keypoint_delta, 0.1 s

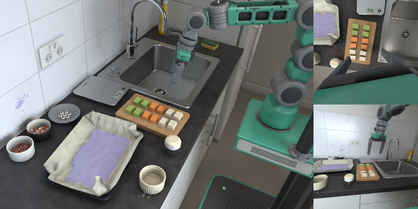R 121 669 1040, -20 98 3, 9 -1 100, 110. Camera 867, 5 62 79, 100 -8 0

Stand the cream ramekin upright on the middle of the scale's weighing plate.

R504511442498493490464496491
